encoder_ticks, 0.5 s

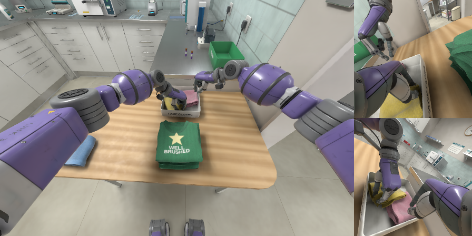R joints 90 35 -68 71 83 -42 -20, 661 -110 909, 15 14 -98, 69 70 20, 0, tips 15 38 124, 16 56 126, 7 44 75, -10 40 66. L joints 95 12 -86 46 108 -52 -51, 606 -15 827, -6 -3 -100, -30 95 -1, 3, tips 15 -36 123, 15 -62 125, 7 -45 63, -10 -43 56. Torso joints 435. Base. Head 0 52. Camera 160 0 1311, 62 0 -78, 0 -100 0
3074,2446,1273,2854,2991,1567,1821,0,15,38,124,16,56,126,7,44,75,-10,40,66,3133,2187,1073,2571,3279,1462,1464,3,15,-36,123,15,-62,125,7,-45,63,-10,-43,56,435,0,0,2048,2047,2636

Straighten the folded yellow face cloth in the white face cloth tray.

3075,2445,1273,2853,2991,1566,1821,0,15,38,124,16,56,126,7,44,75,-10,40,66,3130,2200,1072,2584,3276,1463,1466,0,16,-46,120,18,-48,120,7,-45,63,-10,-43,56,435,0,0,2048,2047,2636
